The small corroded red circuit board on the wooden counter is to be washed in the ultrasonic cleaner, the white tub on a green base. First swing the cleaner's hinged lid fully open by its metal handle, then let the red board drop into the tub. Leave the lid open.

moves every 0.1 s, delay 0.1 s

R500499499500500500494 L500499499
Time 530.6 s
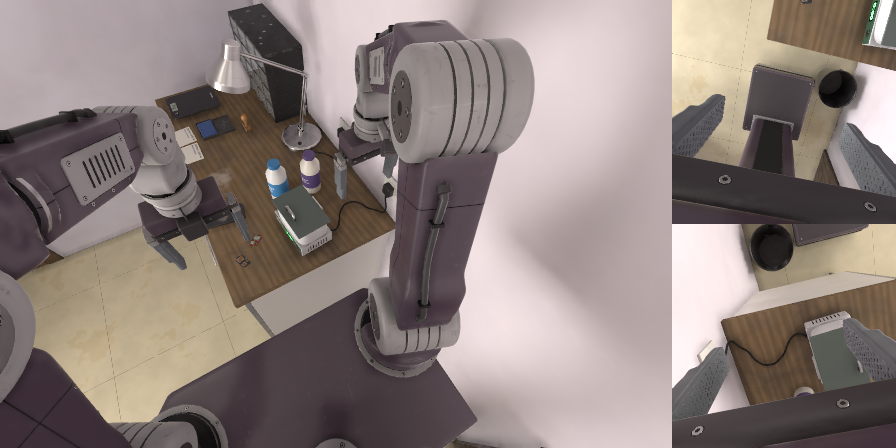C557 R514634363500600500413500450110e522539306 L442627317500600500587500550110e443539257

R498501498499502501500
R494504497498505503494
R490507496497510505500 L499500499
R487509495495514507494
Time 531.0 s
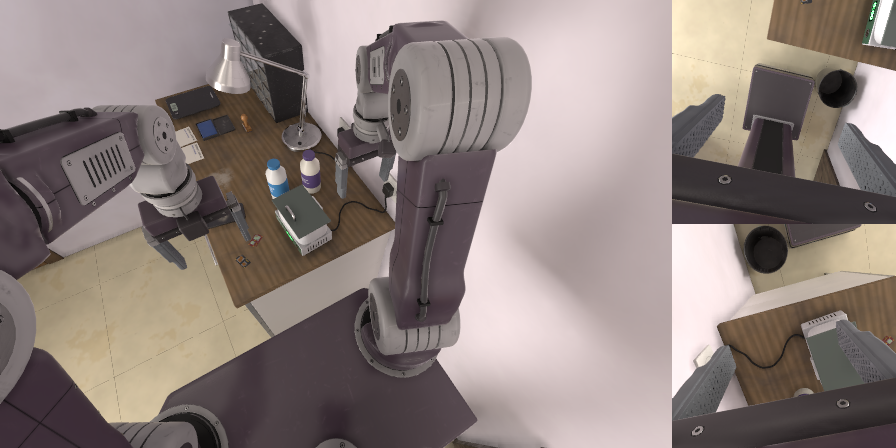C557 R512636362496600497410495457098e522540307 L442627317500600500587500550110e443539257

R486511494494516508500
R485511494493517508494
R485511495493517509500
R485511495494517509494
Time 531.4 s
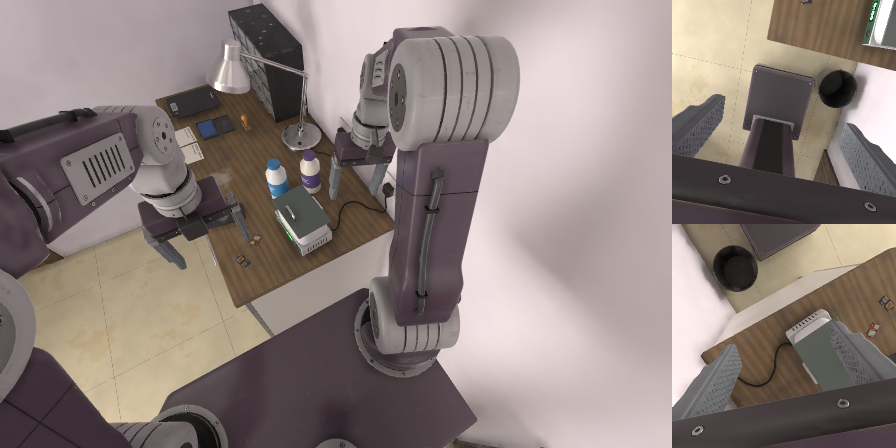C557 R506641360483598490404481481086e522542312 L442627317500600500587500550110e443539257

R486511495494517509500
R486511495494517509494
R486511496494517509500
R486511496494517509494
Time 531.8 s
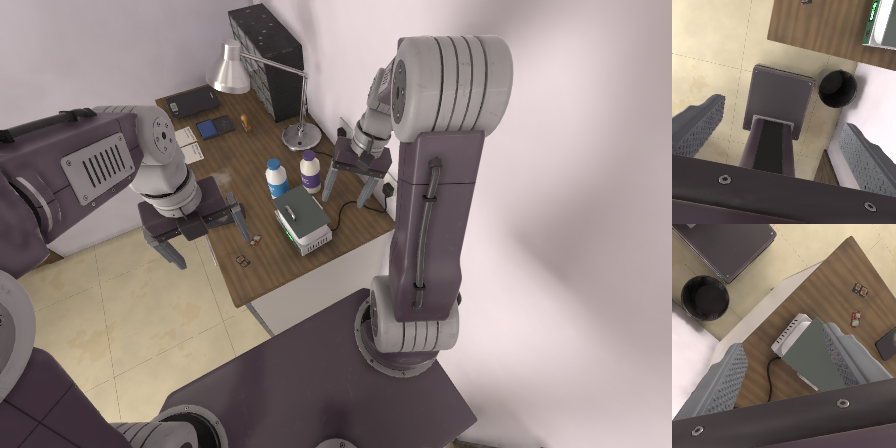C557 R500646359468594487405469507074e524544317 L442627317500600500587500550110e443539257

R487511496493517508500
R487510497494517508494
R487510497494517509500
R488510498494517509494
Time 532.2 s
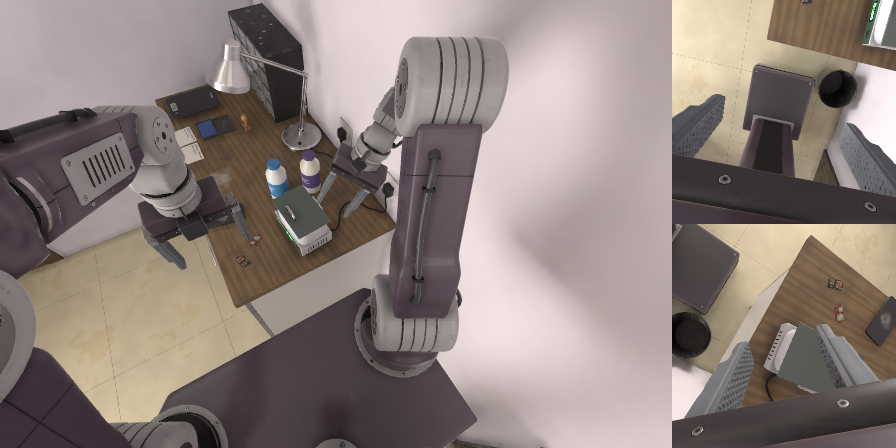C557 R494651358454588488415460533062e525546321 L442627317500600500587500550110e443539257

R489511498494517509500
R489510498494517508494
R489510498494517508500
R489510499494516509494
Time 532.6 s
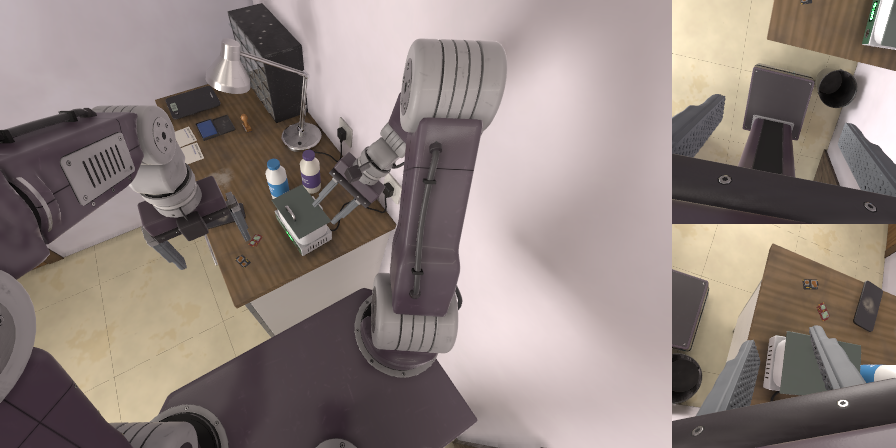C557 R490656358441580493431455557050e527549325 L442627317500600500587500550110e443539257

R490511499494517509500
R490510499494517509494
R491510500494517508500
R491510500494517508494
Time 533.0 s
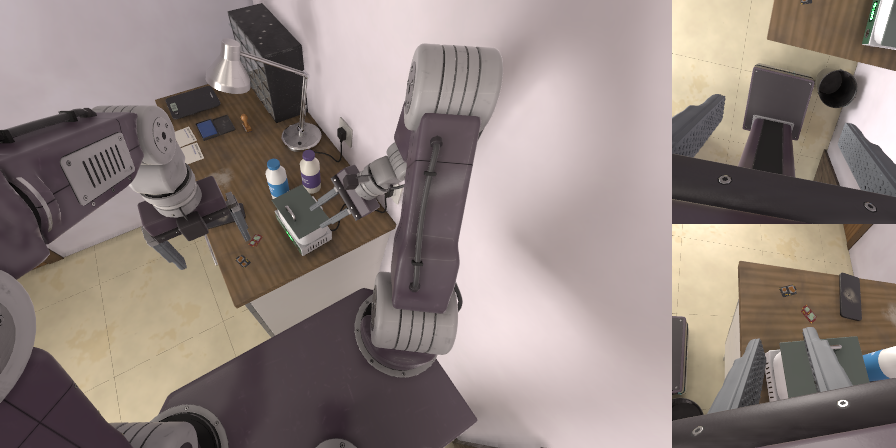C557 R486660358431572501453454576038e530554330 L442627317500600500587500550110e443539257

R491510500494517508500
R492510500494517509500
R493510501494517509500
R494511502493517508500
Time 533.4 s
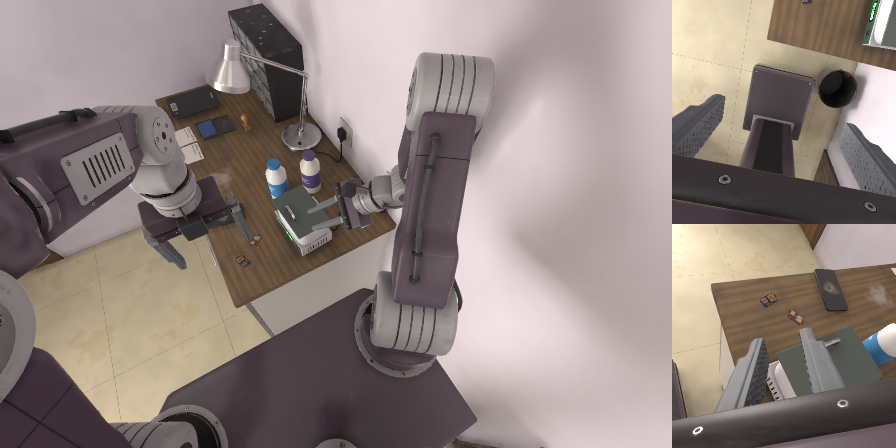C557 R482665359424564513479458588032e532560336 L442627317500600500587500550110e443539257

R493510502493517508500
R493510501494517509500
R494510501494517509500
R495511502494517508500
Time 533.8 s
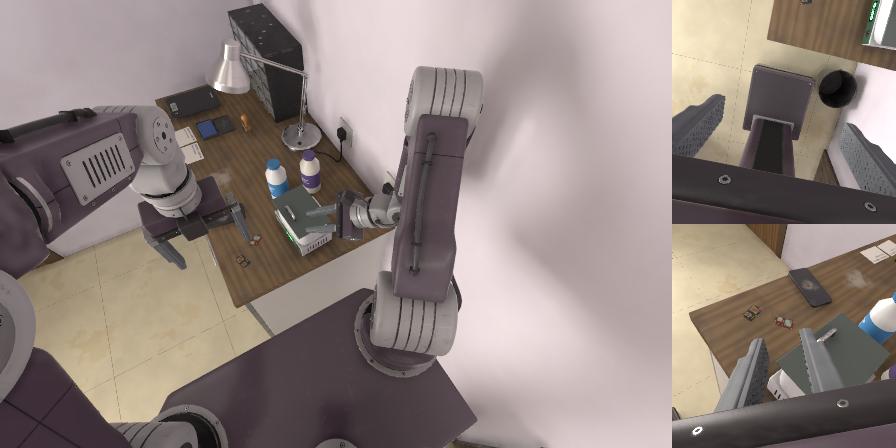C557 R480670360421556526507466594032e534568343 L442627317500600500587500550110e443539257

R496511502494517508500
R496511502494517508500
R496510503494517508500
R496511503494517508500
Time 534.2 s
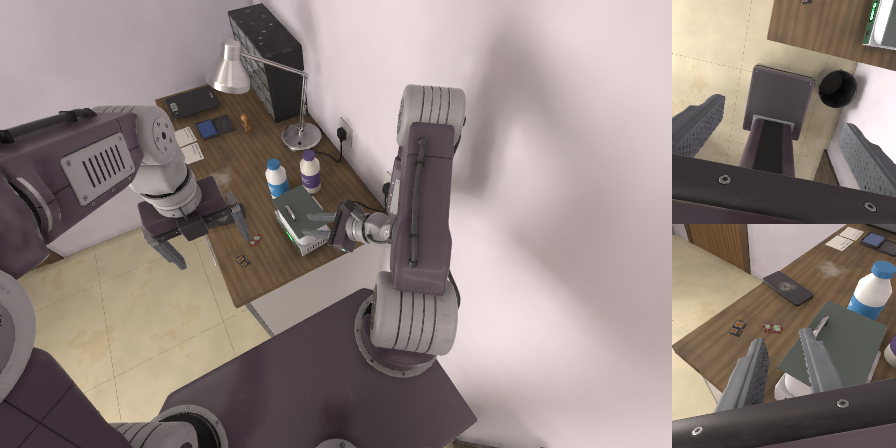C557 R478675361423550540533477592032e532579349 L442627317500600500587500550110e443539257

R497511502494517509500
R498511502494518509500
R498510503494517508500
R498509503494515507500
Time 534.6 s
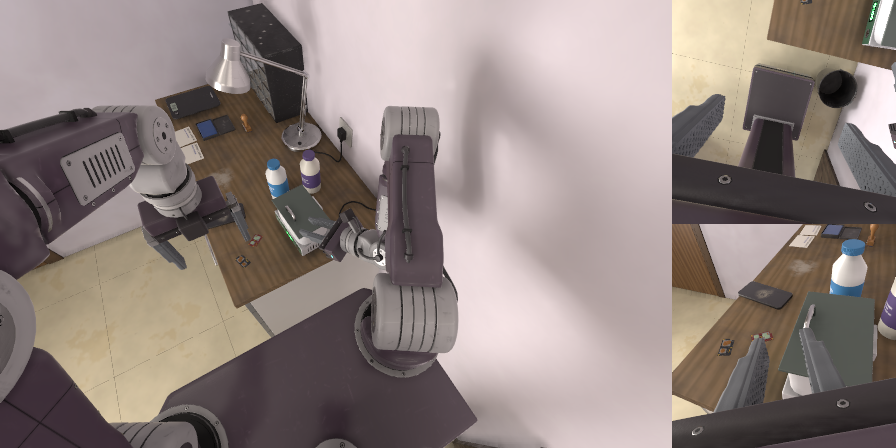C557 R477680363429545554557491582032e526592353 L442627317500600500587500550110e443539257

R499507502496512506500
R499506501497509504500
R500503500498505502500
R500501499500502501500
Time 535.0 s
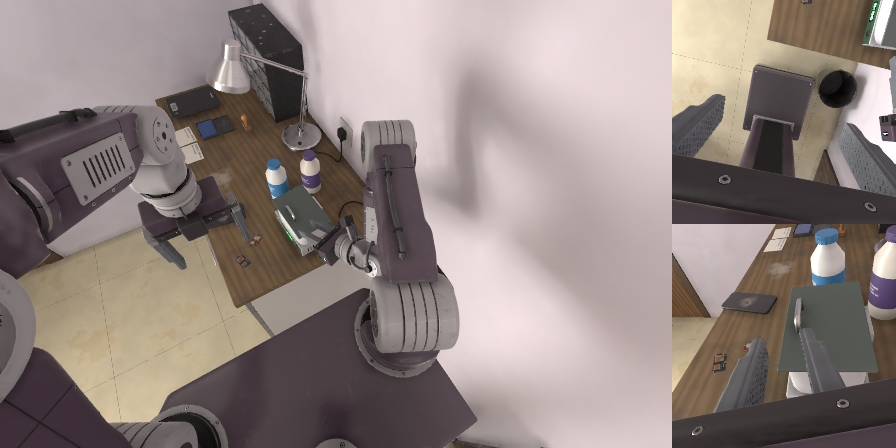C557 R477683364434544561568500574032e520597354 L442627317500600500587500550110e443539257

hold
hold
R500499498500500500500
hold
hold
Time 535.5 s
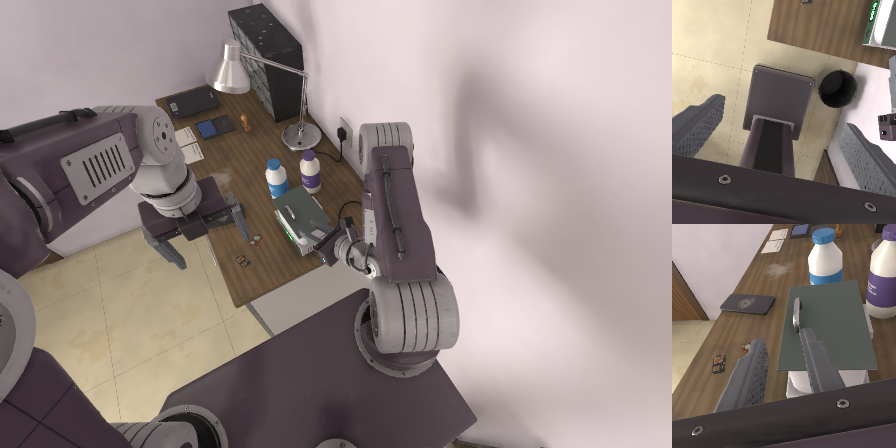C557 R477683364434544561568500573032e520598354 L442627317500600500587500550110e443539257

R499498498
hold
R499498498
hold
hold
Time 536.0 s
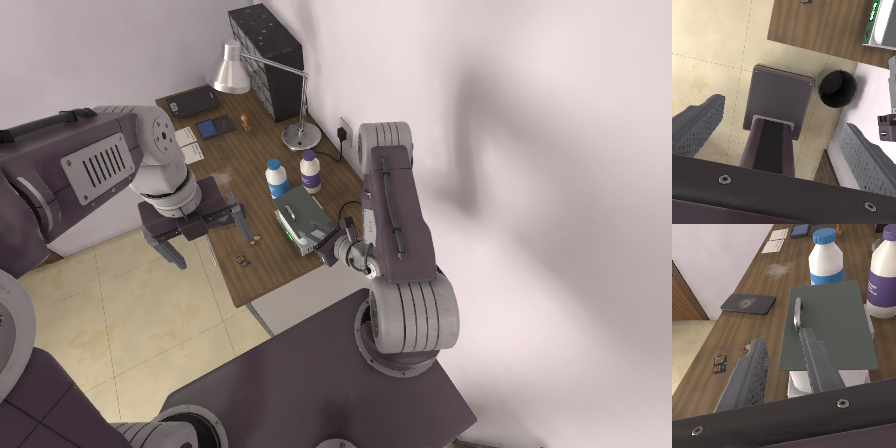C557 R477682364434544561568500573032e519598354 L442627317500600500587500550110e443539257

R499500500
R496503504502501502500
R491506510505502504500
R485510518508504507500
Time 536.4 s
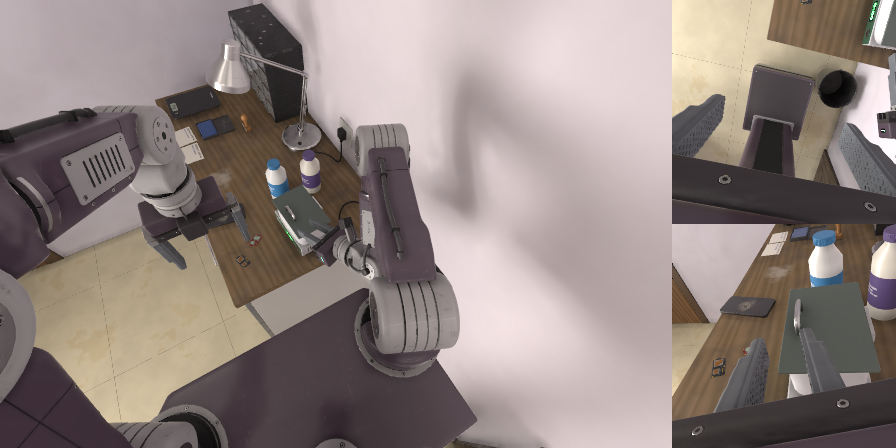C557 R474684367434538564569499572032e516602355 L442627317500600500587500550110e443539257

R481513525510505510500
R481514526512506511500
R482513525512506511500
R485511520511505510500
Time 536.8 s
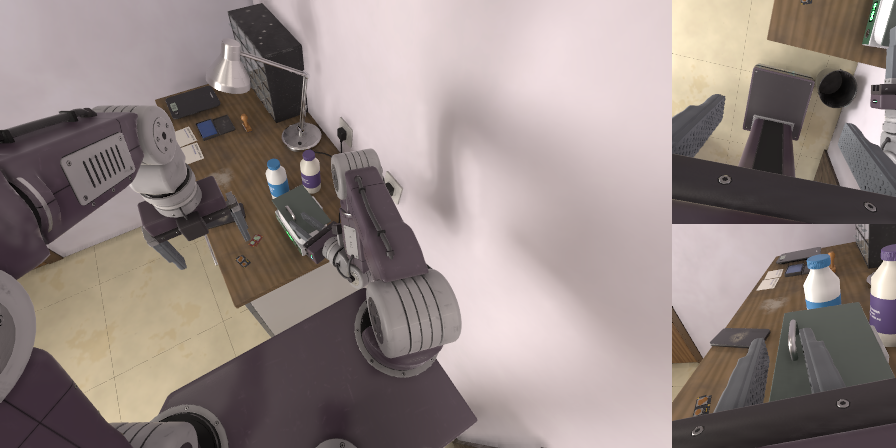C557 R467690377434519573574500567032e505618351 L442627317500600500587500550110e444539257

R489509516509505508500
R493507511506504505500
R495504508
R497502504
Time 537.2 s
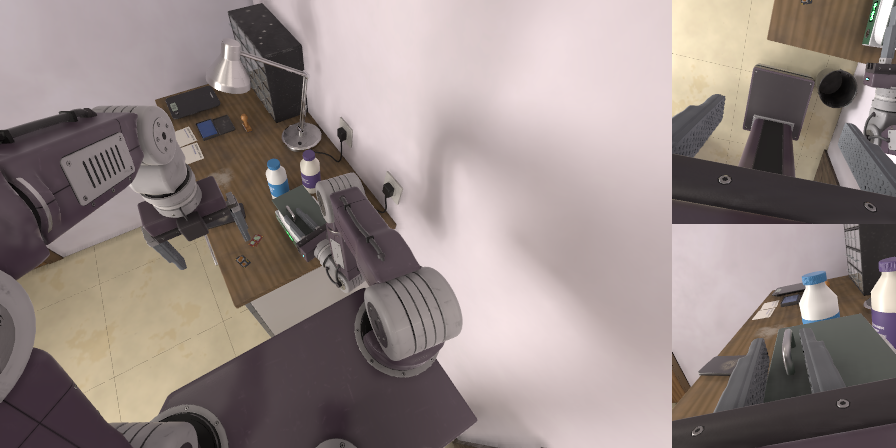C557 R463693383436507577577500564032e500628348 L442627317500600500587500550110e444539257

hold
hold
R500499499500500500468
hold
hold
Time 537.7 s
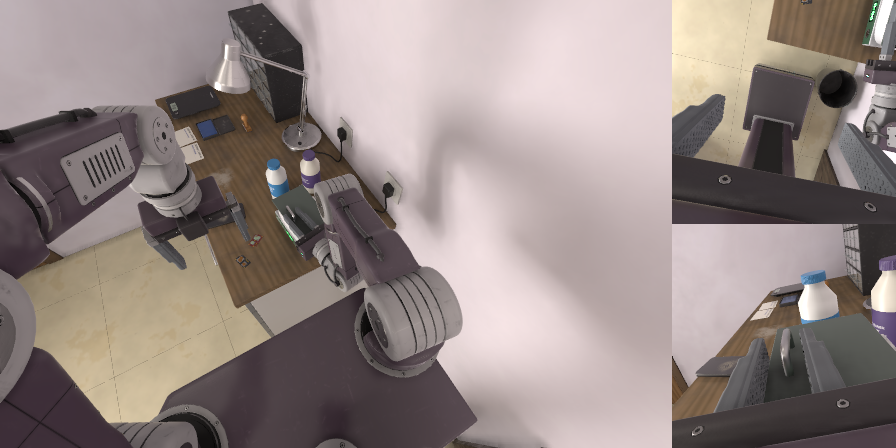C557 R463693383437507577577500564017e500628348 L442627317500600500587500550110e443539257

hold
hold
hold
hold
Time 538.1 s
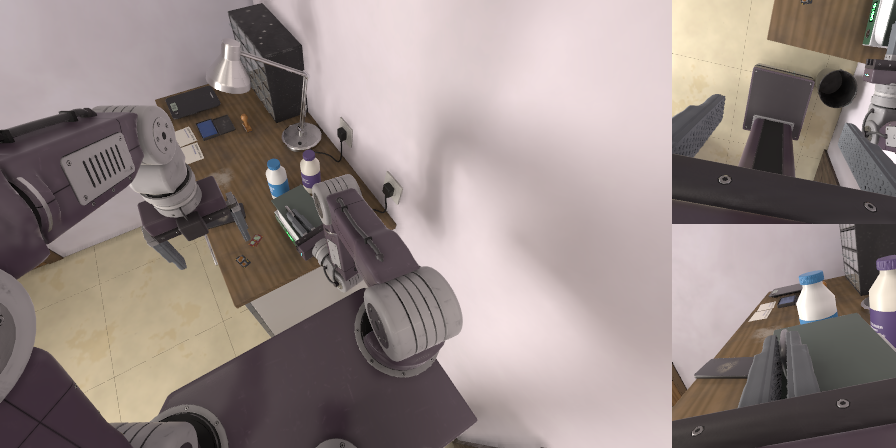C557 R463693383438507578578501562008e499628347 L442627317500600500587500550110e444539257

R500497498499499502500 L500508504499501496493
R501494499497499505500 L498519510497502492485
R503490501494500509500 L496531518497504488500
R504487502492501512500 L495539523498506484478
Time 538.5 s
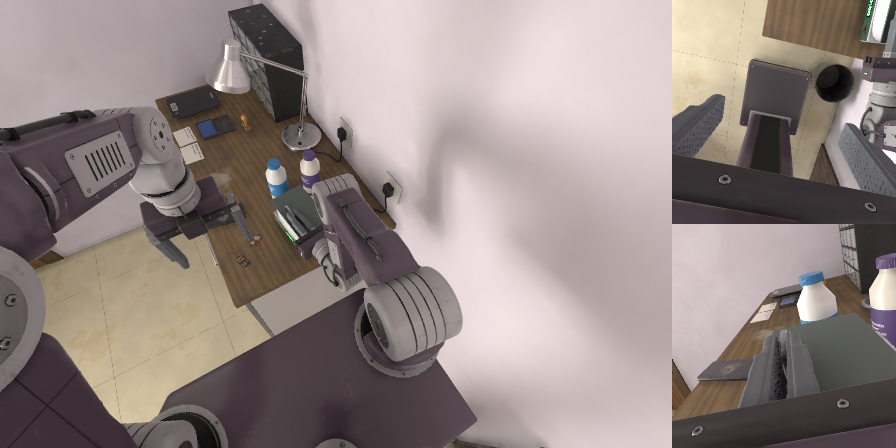C557 R463692384437507578578507562008e499626348 L441633321508600497588495548110e441542266

R506485503491502514500 L495542526500506482500
R507485503491502514500 L495543527504506481470
R508486504491503514500 L496542527508506482500
R509486504491503515500 L496540527510506483493
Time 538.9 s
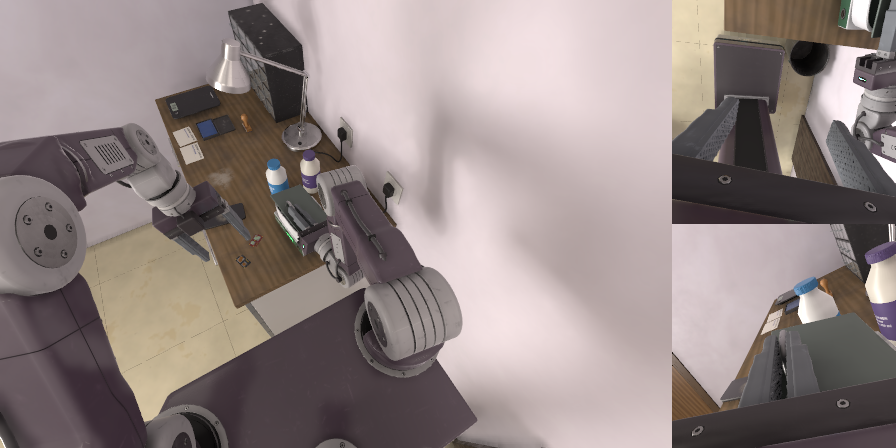C557 R466686384437506578575531558008e502621350 L440651332533594496587471540080e430555283

R509487505490503515500 L496539527513505485500
R510488505490503515500 L495538526515504486493
R511489505490503514500 L495537525517504488500
R511490505490503514500 L494536525518503490492
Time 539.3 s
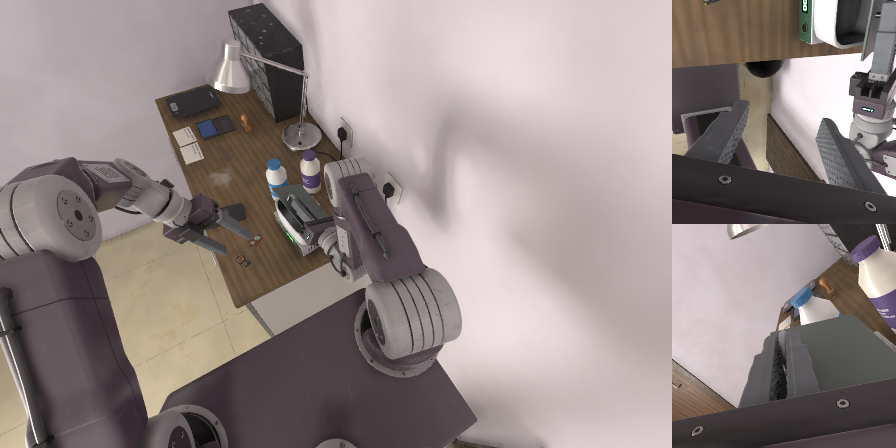C557 R469681387438505579567557549008e507617352 L437669344555583510580445524066e419571293

R512491505489502514500 L494534524520503493500
R513492506489502515500 L494533524521502495493
R513493506490502515500 L494532522521501497500
R514494506490501515500 L494531521521501499493
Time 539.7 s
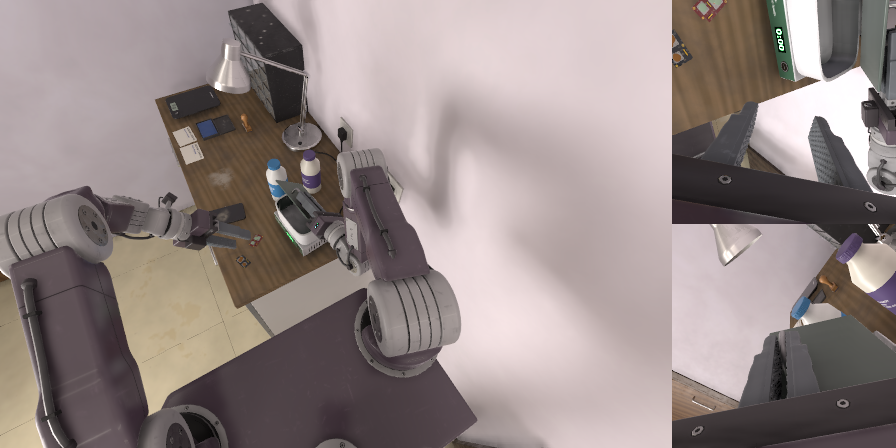C557 R474677390438504578553576538008e513613354 L435684355562572530575434503051e412586297

R514495506490501515500 L494529520521501502500
R514496506489501514500 L495528519521501505500
R515497506489501514500 L495527518521500507500
R515498506490501514500 L494525516520500509500
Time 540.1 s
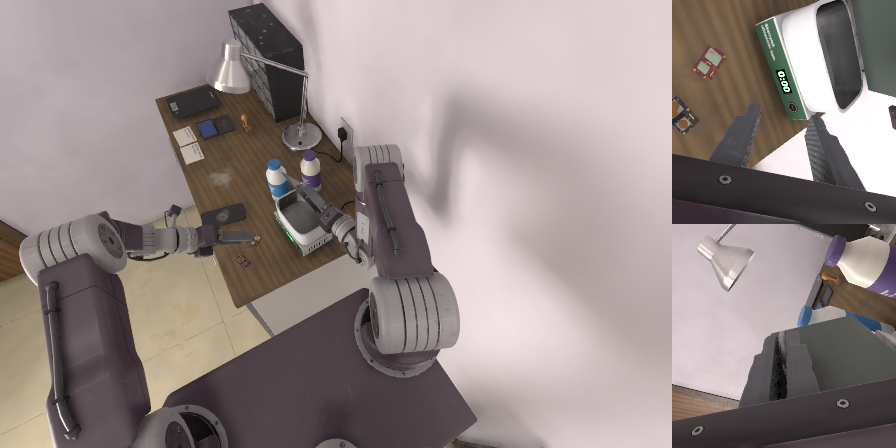C558 R478675394437503578537589527008e521611355 L433695362561565546577438485044e409600298

R515499506490501514500 L494524514518500511500
R515500506490501514500 L495522512517501513500
R515502506490501514500 L495521511515501515500
R515503506489501514500 L496519510514501516500
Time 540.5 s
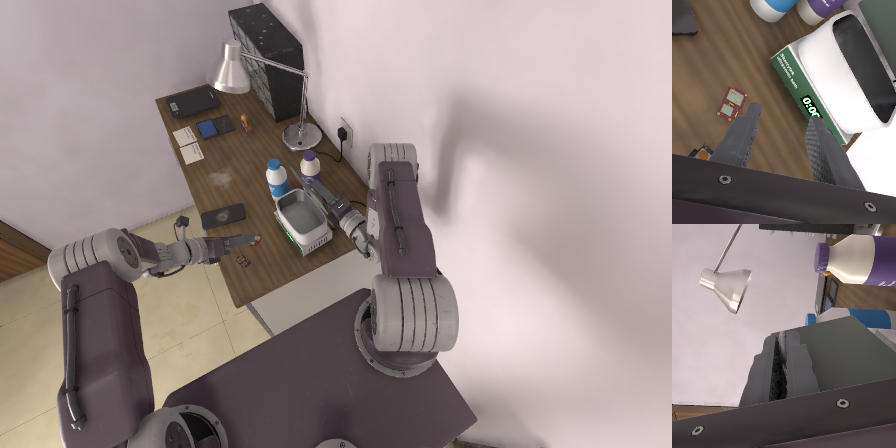C557 R483674397437501578517598513008e527611355 L430705368551561561585457471044e410609299

R515504506489500514500 L496518508513502517500
R514505505490500513500 L496516506511502517500
R512506504491500512500 L497513505509502517500
R510506503492501510500 L498511503507502516500
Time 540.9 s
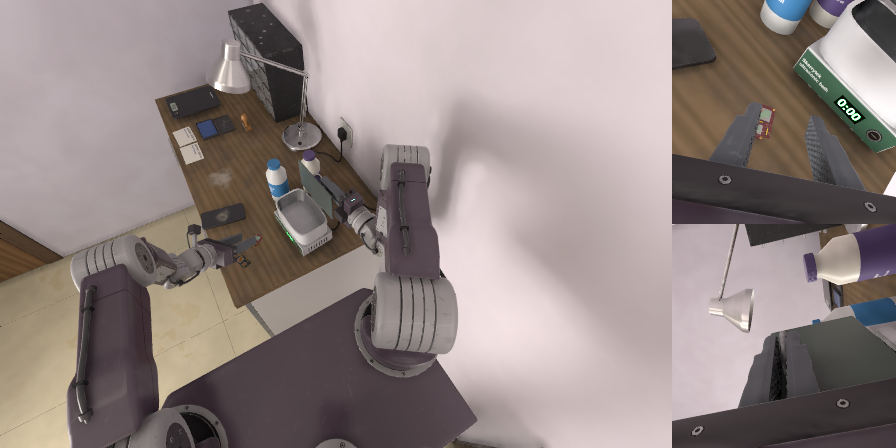C557 R488675401437499578497600498008e533613354 L428713371539561569591484463044e413614301

R508505502494501507500 L499510501505502512500
R506504500496500505500 L499509500503501507500
R503503498498500502500 L499505500
L500501499500500501500
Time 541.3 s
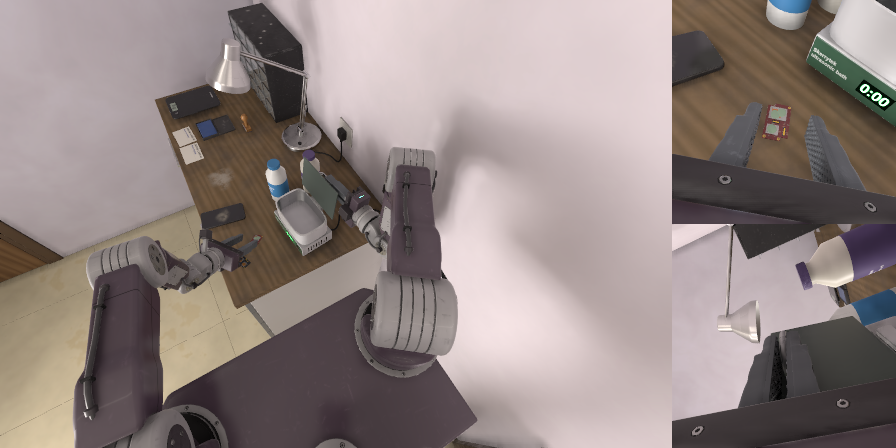C557 R491676403438498578485599491008e535614354 L427718372532561572592500460044e415617301

R500502497 L500499499
hold
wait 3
L501498498
L501497498
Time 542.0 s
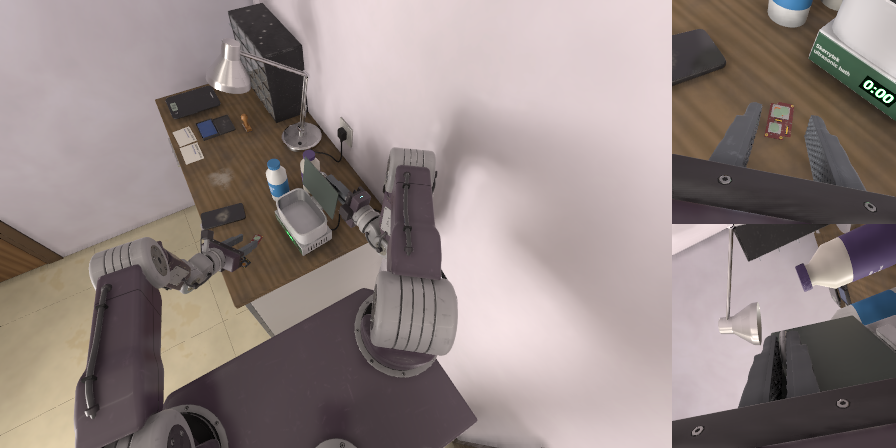C557 R491676403438498578486599491008e535614354 L427718373532562572592500460044e415616302

hold
hold
hold
R500501496500499500505 L503504506
R500500496 L506509513501499500500
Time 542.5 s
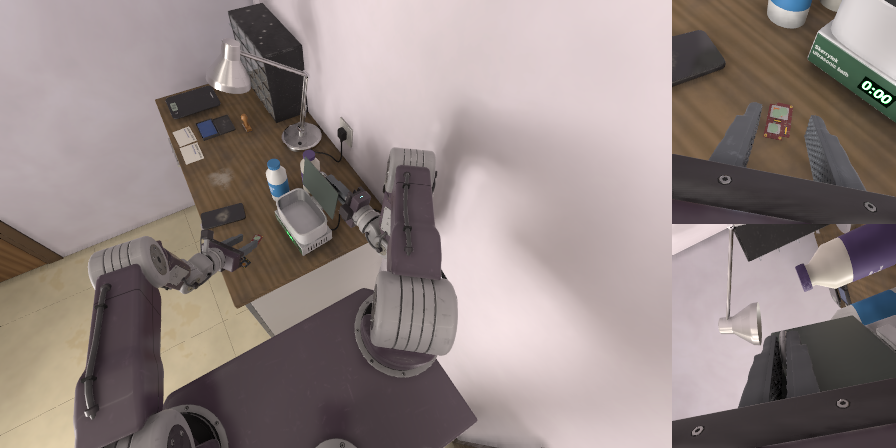C557 R491676403438498579486599491008e535614354 L427717373532562572592500460044e416617302

L508515516
R499500497500499499524 L507519514500499500500
L505517509
R500499498 L502512503
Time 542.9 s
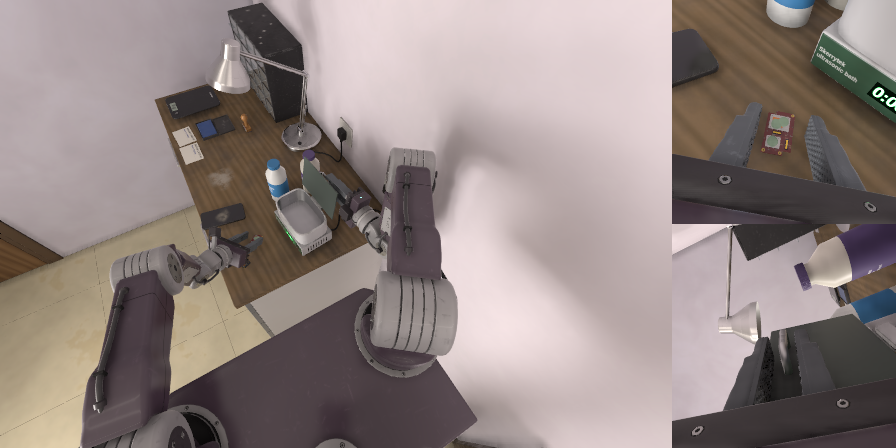C558 R491676402438499578486599490032e534614354 L430724379531562572592500461044e420627301

R500499498500500500500 L500506500
hold
hold
L499502499500499500495
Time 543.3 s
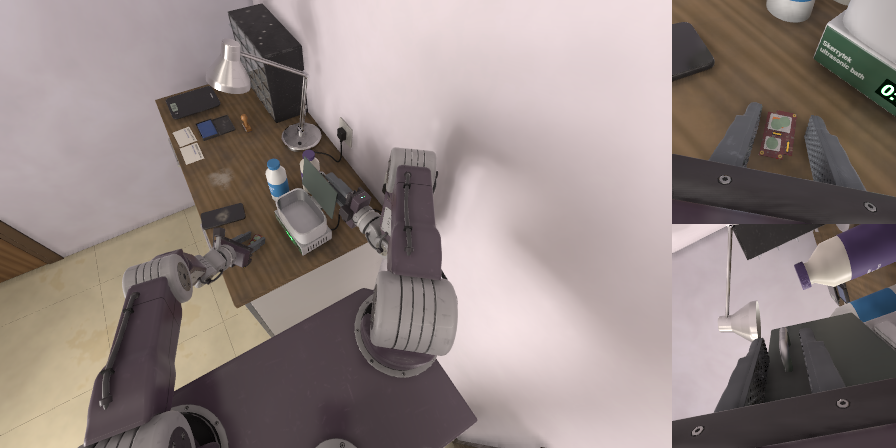C557 R491676403437499578486599490032e534614355 L430726381531561573592500461044e420630301

hold
R499499499
L499502498499500501495
L499502499499500501495
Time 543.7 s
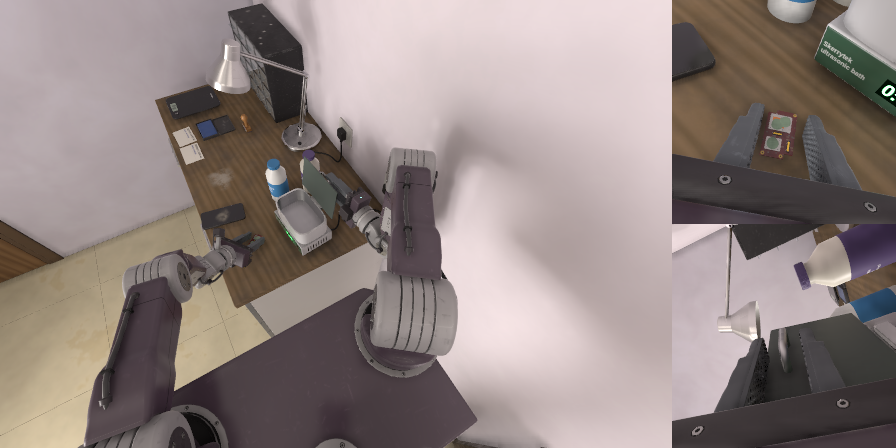C557 R491676403437499578486599490032e534614355 L430726381531561573592500461037e420630301

L499502499499500500495
L499502499500500500495
L499502499500500501495
L500502499499500501495
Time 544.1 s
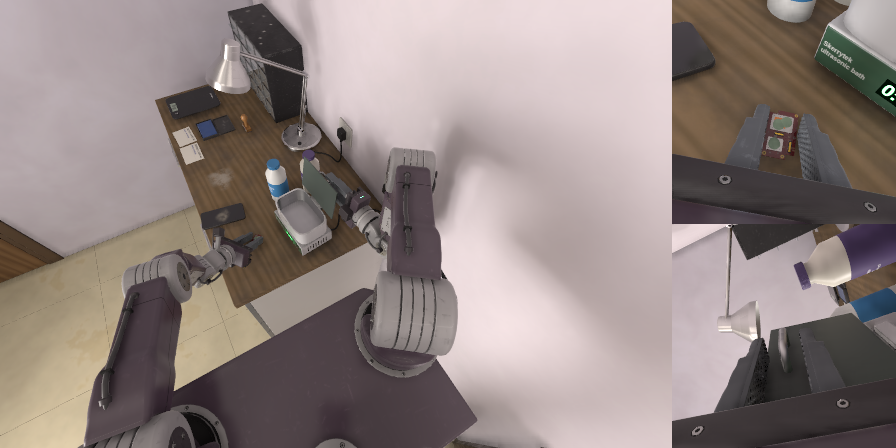C557 R491676403437499578486599490032e534614355 L430726381531561573592500461028e420630301

hold
R501499498
R504499494 L500502498500500500495
R509498489
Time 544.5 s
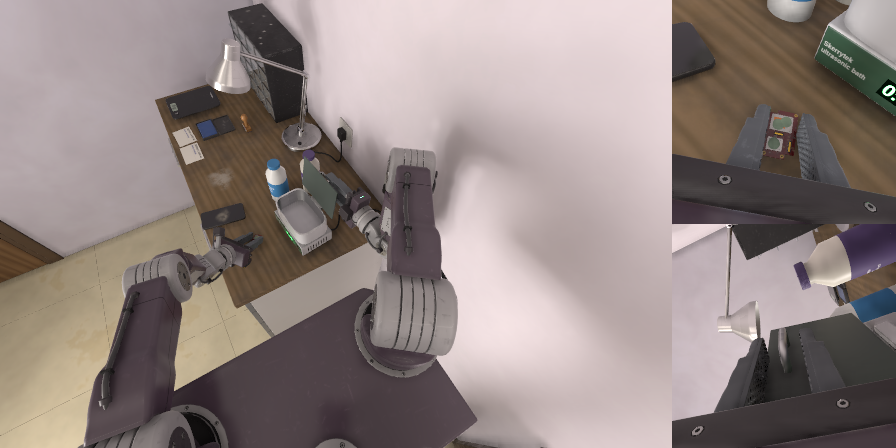C557 R491676402437499578486599490032e535614354 L430726381531561573592500461028e420629301

R515495484498501499500
R519490482496501497500
R518483485493502495500
R515476491490503494500
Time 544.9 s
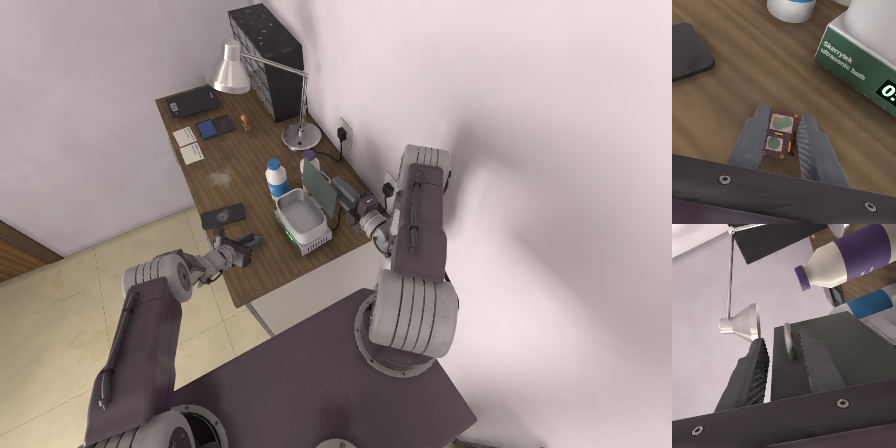C557 R498674396439504579489598486032e543606353 L430726381531561573592500461028e420630301

R511470497489504494500
R506466500490503494500
R503467501492502495500
R501472500494502496500
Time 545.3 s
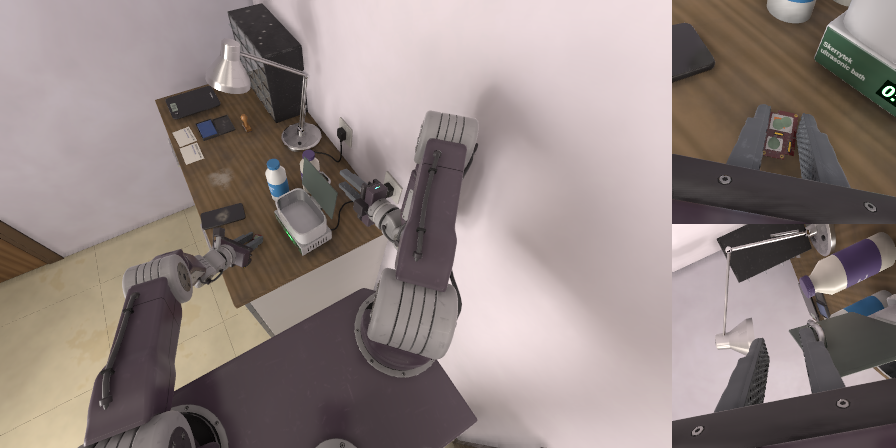C557 R502661395444521580496596472032e542581348 L430726381531561573592500461028e420630301

R500480500496502497500
R499485500497501498500
hold
hold
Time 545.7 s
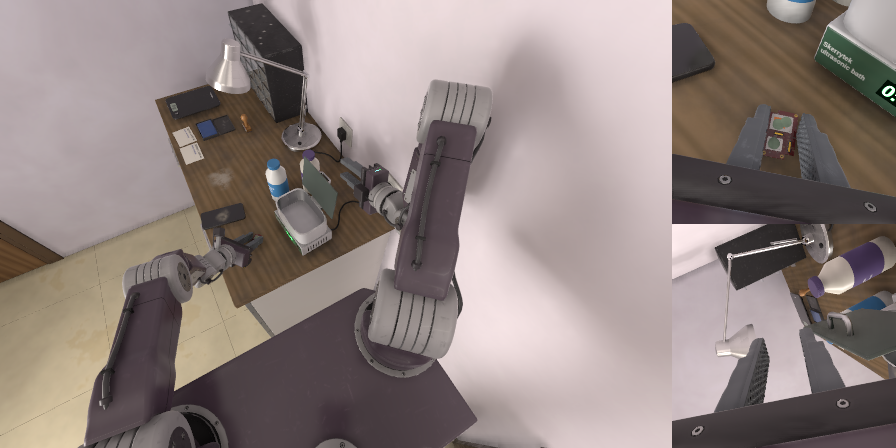C557 R503654396447528580500594466032e539571344 L430726381531561573592500461028e420630301

R500499499
hold
hold
L500496498
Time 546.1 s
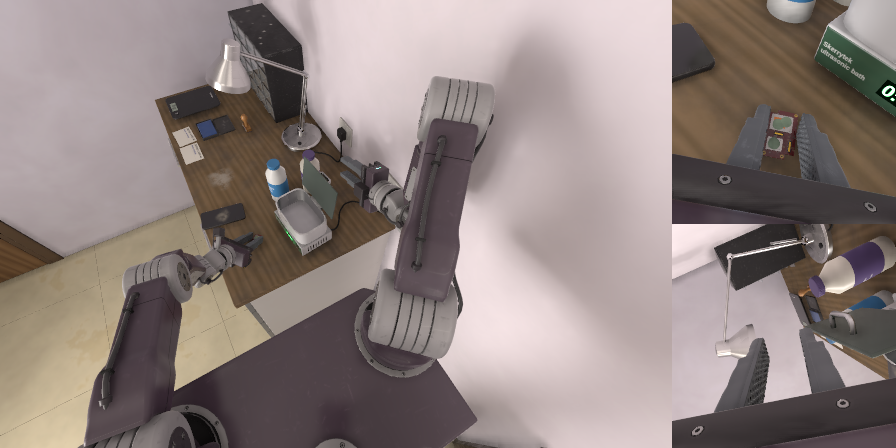C557 R503654396447528580500594466032e540571343 L430726381531561573592500461028e420630301

R499499499 L500487498
L503470500
L507458500
L513450500
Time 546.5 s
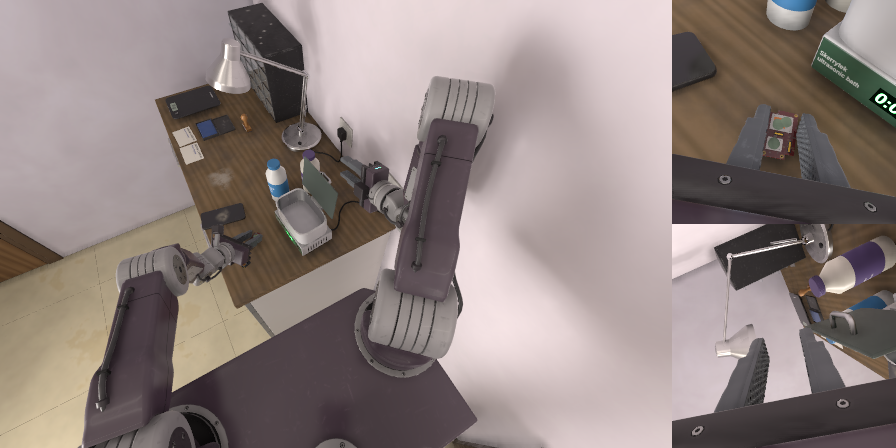C558 R503654395447528580500594466032e540571343 L431719380530562573592500461028e420617303

L519447502
L527450504
L534455506
L542463508
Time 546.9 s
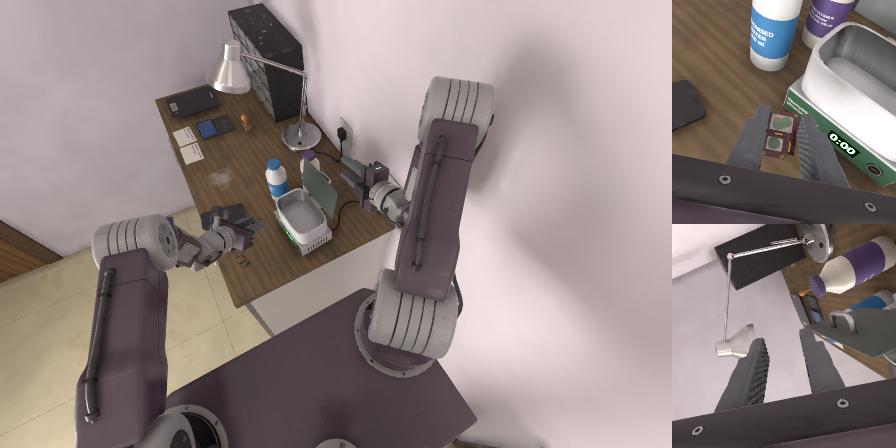C557 R503654396447528580500594467032e540571343 L440698382530562573592500461028e427597306

L547472510
L551487511500501500500
L551501512
L541515511
